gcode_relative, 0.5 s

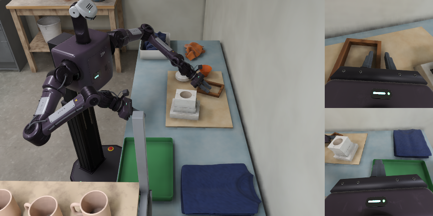R 483 -132 269, 67 47 -58, 57 -82 0, 0. L 596 492 55, 83 5 -56, 7 -100 0, 34. Base. Camera 1095 -1023 1232, -37 66 -65, 88 48 -1

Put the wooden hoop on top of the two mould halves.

T1 G91 G1 X0.0 Y0.0 Z0.0 A0.0 B0.0 C0.0 S0.2
T2 G91 G1 X0.6 Y0.3 Z-23.8 A0.2 B-0.4 C0.0 S33.5
